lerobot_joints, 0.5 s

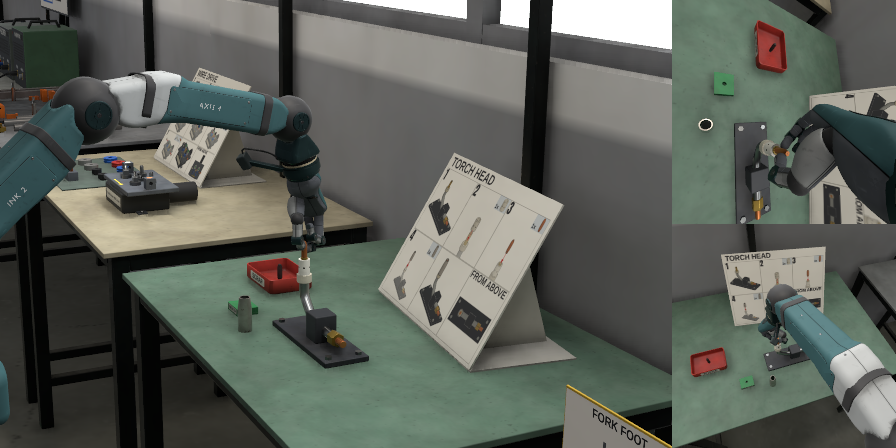R joints 4 42 62 61 -36, 693 -56 142, -28 -33 -90, 82 40 -41, 4, tips 18 31 106, 19 57 108, 7 43 74. Torso joints 561. Camera -448 -1491 693, 62 74 -26, 77 -64 1
{"j1.pos": 4.4, "j2.pos": 41.6, "j3.pos": 61.7, "j4.pos": 61.1, "j5.pos": -35.8, "grip.pos": 4, "thumb_x.pos": 17.6, "thumb_y.pos": 31.4, "thumb_z.pos": 106.0, "index_x.pos": 18.5, "index_y.pos": 57.1, "index_z.pos": 108.4, "middle_x.pos": 6.6, "middle_y.pos": 43.2, "middle_z.pos": 73.7, "t1.pos": 560.7}

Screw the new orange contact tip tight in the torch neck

{"j1.pos": 5.8, "j2.pos": 43.1, "j3.pos": 59.1, "j4.pos": 64.6, "j5.pos": -9.3, "grip.pos": 0, "thumb_x.pos": 20.6, "thumb_y.pos": 54.2, "thumb_z.pos": 93.3, "index_x.pos": 23.8, "index_y.pos": 35.3, "index_z.pos": 92.2, "middle_x.pos": 6.6, "middle_y.pos": 43.3, "middle_z.pos": 68.5, "t1.pos": 560.8}
